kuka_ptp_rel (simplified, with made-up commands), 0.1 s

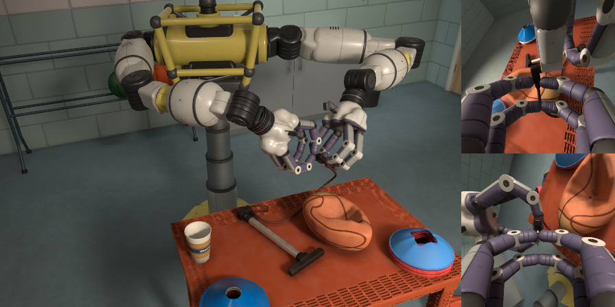R joints 86 -12 -78 47 -60 74 -86, 666 384 945, -36 64 -68, 62 -38 -68, 0, tips 29 -13 210, 29 13 211, -29 9 209, -29 -9 209. L joints 54 83 -55 126 -106 46 -104, 698 449 915, 64 -37 -67, -73 -57 -38, 10, tips 30 15 210, 29 -21 212, -29 -1 207, -29 17 208. Torso joints 546. Camera 1855 216 1639, -86 -7 -50, -6 100 -4

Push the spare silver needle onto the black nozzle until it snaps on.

R: PTP_REL {A1 -0.49, A2 1.08, A3 -0.18, A4 2.30, A5 -0.43, A6 -1.53, A7 0.93}
L: PTP_REL {A1 -0.06, A2 0.08, A3 -0.03, A4 -0.08, A5 0.12, A6 -0.17, A7 -0.15}
L: GRIP(0.0)
